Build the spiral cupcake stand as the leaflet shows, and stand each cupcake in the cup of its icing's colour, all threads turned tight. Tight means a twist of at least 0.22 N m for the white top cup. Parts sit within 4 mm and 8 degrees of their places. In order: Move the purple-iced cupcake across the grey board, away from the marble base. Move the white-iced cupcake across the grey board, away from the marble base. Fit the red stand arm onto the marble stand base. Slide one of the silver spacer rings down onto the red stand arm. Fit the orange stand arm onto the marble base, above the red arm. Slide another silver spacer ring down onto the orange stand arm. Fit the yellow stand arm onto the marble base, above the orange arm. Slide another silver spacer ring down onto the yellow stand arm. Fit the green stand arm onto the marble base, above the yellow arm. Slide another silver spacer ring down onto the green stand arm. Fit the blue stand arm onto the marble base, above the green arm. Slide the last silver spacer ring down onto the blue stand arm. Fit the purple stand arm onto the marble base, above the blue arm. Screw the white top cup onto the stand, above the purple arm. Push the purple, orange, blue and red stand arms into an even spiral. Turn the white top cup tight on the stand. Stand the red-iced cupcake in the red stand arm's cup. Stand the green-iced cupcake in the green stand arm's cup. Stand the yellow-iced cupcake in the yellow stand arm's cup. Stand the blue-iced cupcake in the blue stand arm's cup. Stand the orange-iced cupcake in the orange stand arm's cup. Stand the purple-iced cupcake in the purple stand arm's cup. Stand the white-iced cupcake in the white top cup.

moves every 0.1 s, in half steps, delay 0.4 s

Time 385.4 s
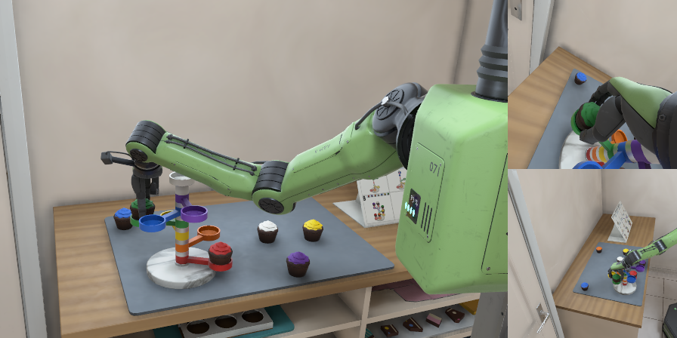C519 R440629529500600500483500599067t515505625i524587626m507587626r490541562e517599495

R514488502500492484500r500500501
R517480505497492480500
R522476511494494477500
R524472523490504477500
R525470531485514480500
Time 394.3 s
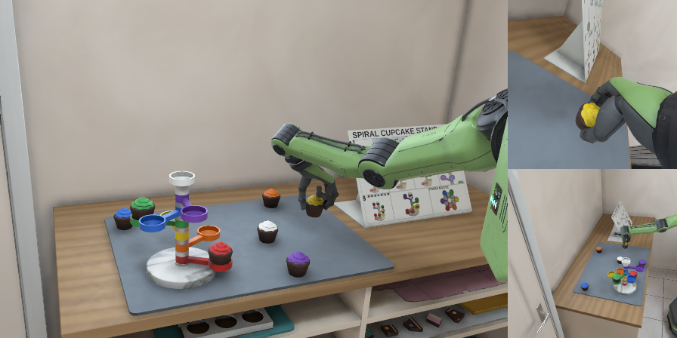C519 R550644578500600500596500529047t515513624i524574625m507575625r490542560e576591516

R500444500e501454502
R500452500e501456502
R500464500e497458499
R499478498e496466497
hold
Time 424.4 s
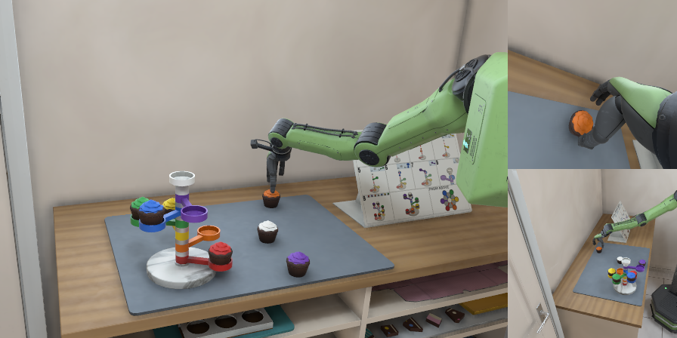C519 R522650631500600499500501600075t515502624i524592625m506592625r490540566e582594562

hold
R501516497502494499500t500507500i500493500m500495500
R500532496502490499500
R498540496500488500500t500507500i500493500m500495500
R497538499500490500500t500506500i500494500m500495500
R498530501500492500500t500506500i500494500m500495500
R500520500501494502500i500494500m500495500
R500512500t500500501i500495500m500495500
R502506499500498500500t500499500i500500501m500495500
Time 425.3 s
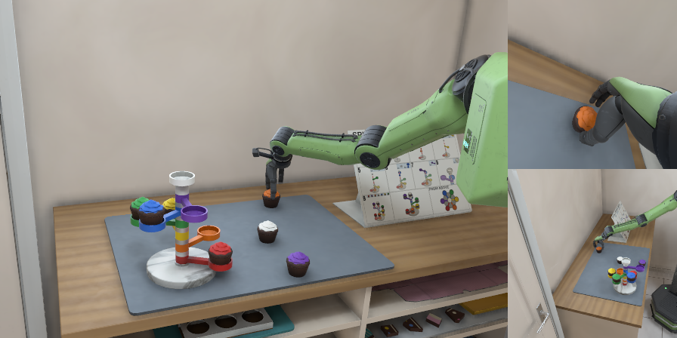C519 R522658630500600500492500600061t515509624i524584625m506586625r490540566e582595560

Ri500502500m500495500
R499500498m500495500
Rt500504500i500497500m500499500
Rt500508500i500495500r500500497
hold
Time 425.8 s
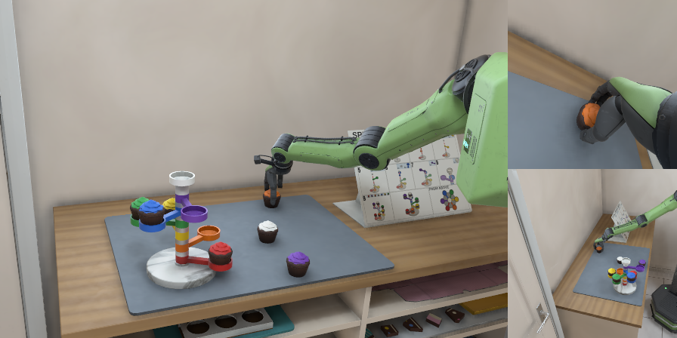C519 R522661630500600500489500599054t515511624i524580626m506579625r490540566e581596560

Ri500496500m500497499r500500497
R497498499m500495499r500500497
R486482489502494499500
R470464474504488500500t500506500r500501497
R454454453504482500500
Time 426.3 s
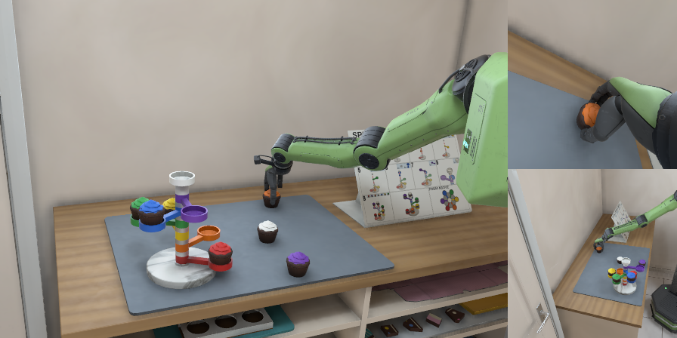C519 R522661630500600500489500599050t515513624i524577626m506579625r490540563e581596560

R445452437502478499500
R440454427500476500500
R442460421499474498500
R442468417497474499500
R443472416497474499500
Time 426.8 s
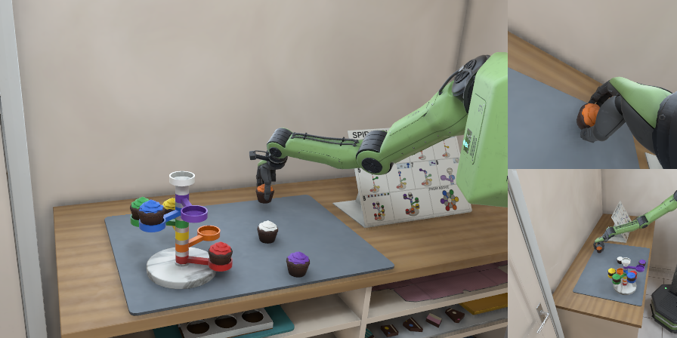C519 R513652621500600503477497597048t515514625i524577626m506577625r490541559e583599558

R446474412497472499500
R447476410497472499500
R450478406498470501500t500506499i500496499m500496499
R452480405498470501500
R455482404497470499500
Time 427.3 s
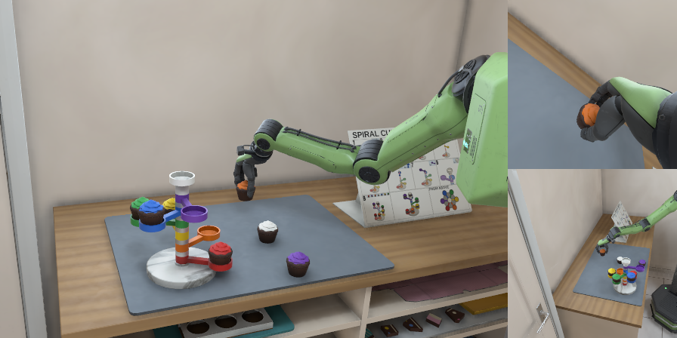C519 R498643599501600502453499588047t515514625i524576626m506577625r490541559e579603550

R455482404497470499500
R461488401498468501500
R465492400498466501500
R471496399500466500500
R477500403500466500500
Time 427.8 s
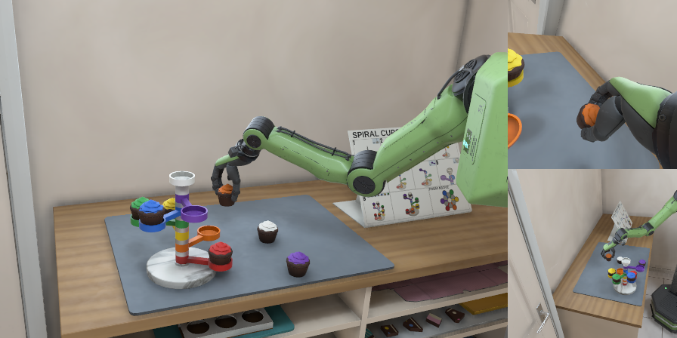C519 R486637573501600499430501572046t515515624i524575625m506576625r490541559e573607539

R486506418501472502500
R495508441501480502500
R498506468500490500500
R499502487
hold
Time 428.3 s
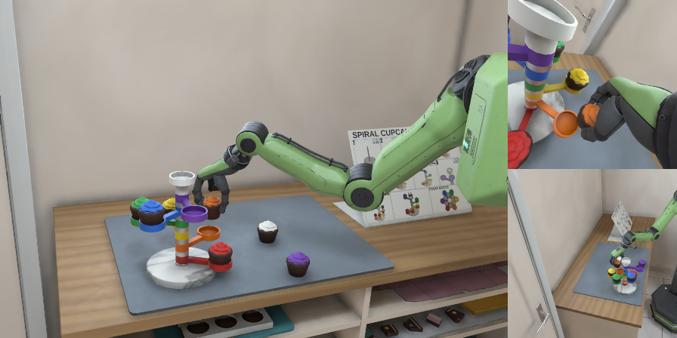C519 R479637548500600500412500547046t515515624i524575625m506576625r490541559e570611526

hold
R500500500500500500500
hold
hold
R501512502
R501526502
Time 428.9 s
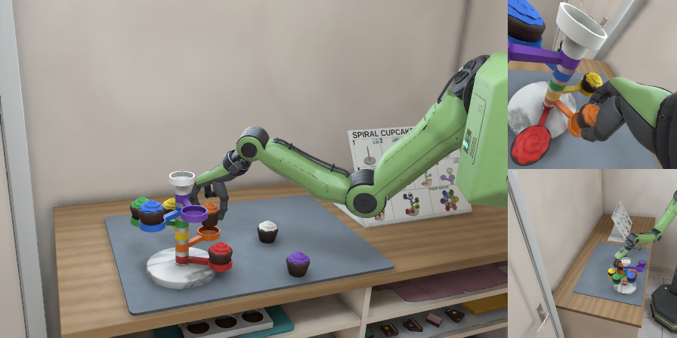C519 R479638544500600500410500543045t515515624i524575625m506576625r490541559e570612524

R500530500
R500526500
R500518500
R500512500t501506500i499498500m500497500
hold
R500502500
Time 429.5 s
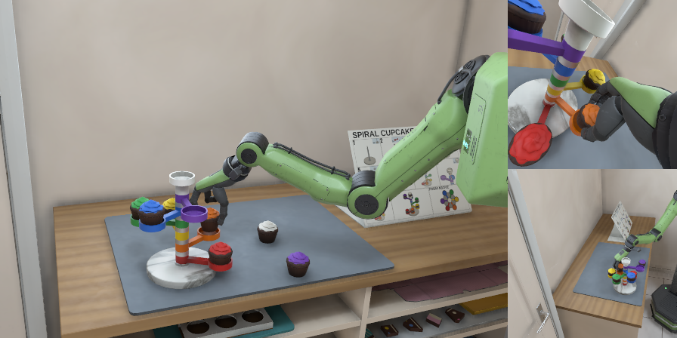C519 R479643545500600500410500543045t515515624i524575625m506576625r490541559e571613524

hold
hold
Rt500504500m500498500
Rt500501500i500499500m500499500
Rt500499500i500501500m500501500
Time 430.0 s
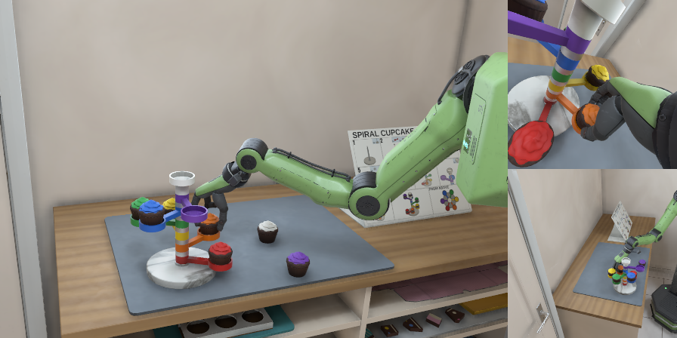C519 R479645545500600500410500543045t516516625i523575625m506576625r490541559e572613523

Rt500498500i500502500m500502500
Rt500497500i500504500m500504500
Rt500496500i500505500m500505500
Rt500489500i500512500m500512500r500499503
Rt500489500i500512500m500512500r500499505
Rr500499505
Ri500504500r500500504
R500498500
R505482511504502505500
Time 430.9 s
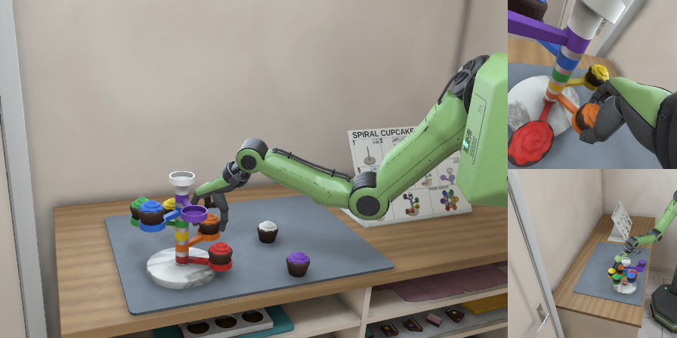C519 R479645545500600500410500543068t515505625i523587625m506588626r490540562e572613523

R513464523507504510500
R524456524509504514500
R535456519509504514500
R551462505508502512500
R564472490507500510500
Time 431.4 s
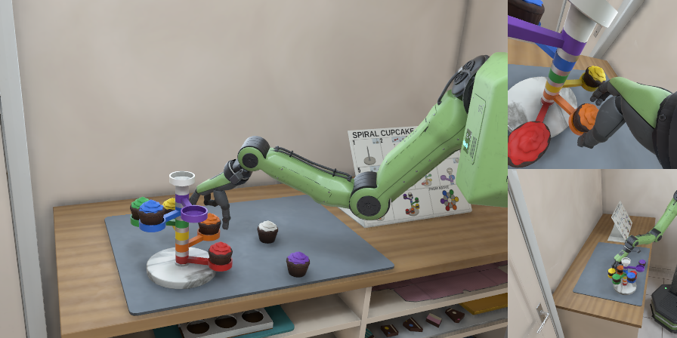C519 R480641547496600502410496544075t515501625i523591625m506591626r490540566e574614525

R580488472505498506500
R592502460503496501500
R595514454499494498500
R594522450497494495500
R592530451494496492500
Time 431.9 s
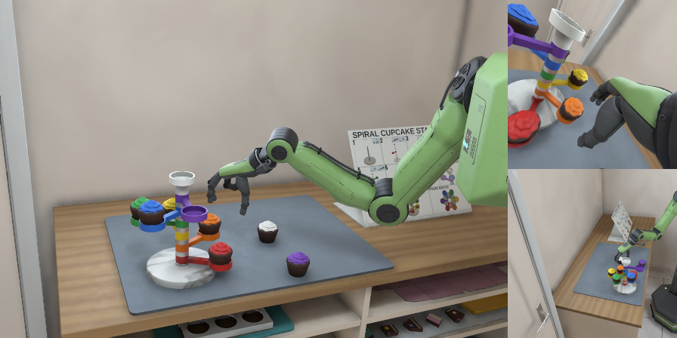C519 R494633547486599509412483544075t515501625i523591625m506591626r490540566e590621529

R588538453493496490500
R585546456491498486500
R581550460491498485500
R563546473493500485500
R543540482495500489500
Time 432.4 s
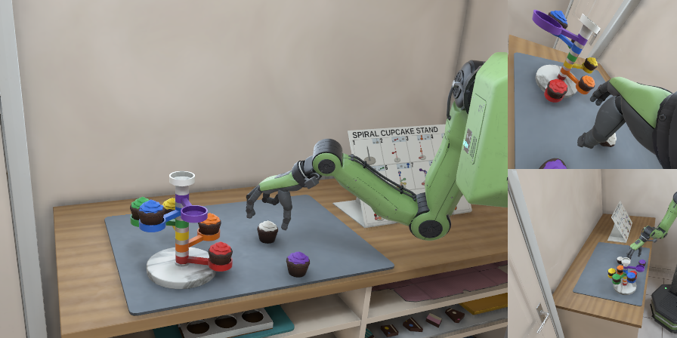C519 R520639535490599506409488540075t515501625i523591625m506591626r490540566e614626525

R520524491
hold
hold
R500500500
hold
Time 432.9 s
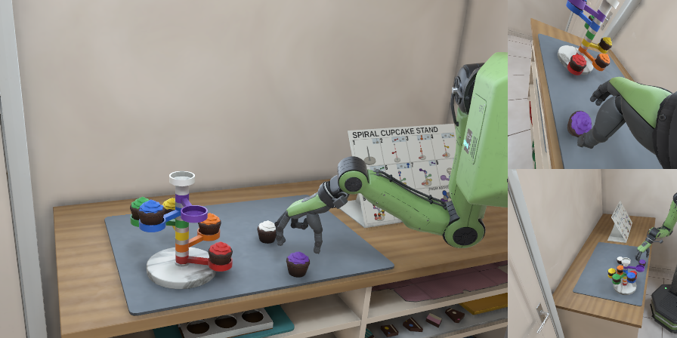C519 R535650528500600500409500540075t515501625i523591625m506591626r490540566e627627520

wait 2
R498516501t500504500i500495500m500495500
R498534501499498498500
R500542500t500504500m500495500
R500540500500496500500t500504500i500495500m500495500
R500530500t499504500i500495500m500495500
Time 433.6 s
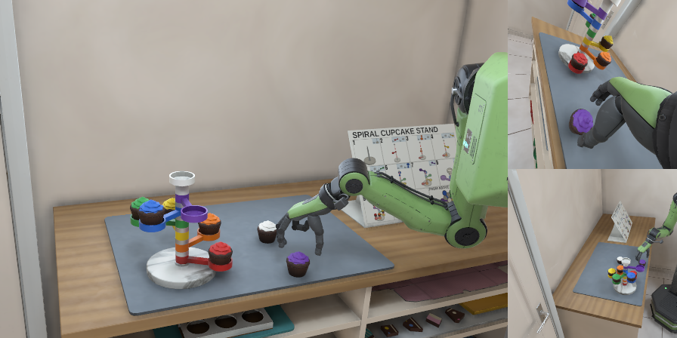C519 R535651528500600500408500540074t515502625i523591625m506591626r490540566e627627520

R499520498t499504500i500495500m500495500
R499512498t500504500i500495500m500495500
R500506500t500504500i500495500m500495500
Rt500504500i500495500m500495500
Rt500504500i500495500m500495500
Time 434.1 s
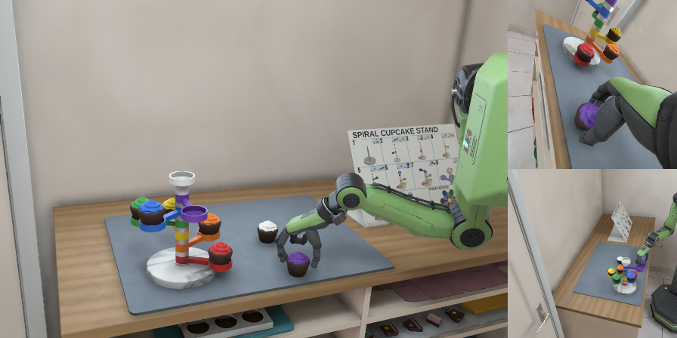C519 R535660528500600500408500538059t515508625i523582625m506582626r490540566e630627518

Rt500499500i501500500m500494500
Rt500502500i500499500m500499500
Rt500507500i500498500m500498499r500500498
Rm500499499r500500497
R497496499t500507499i500496499m500497499
R482480495500498500500m500496499r500500497
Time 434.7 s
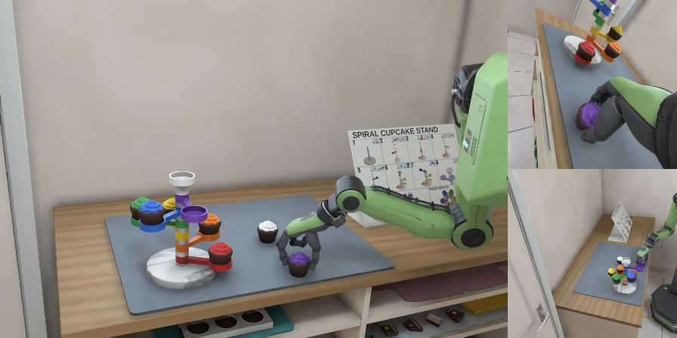C519 R535661528500600500408500538051t515510625i524577626m506576626r490540566e630627518

R462462489500496500500r500500497
R443442487500494500500
R432428485500492500500
R428422483500492500500t501506500r500501498
R433420483500492500500
R434418482499490503500
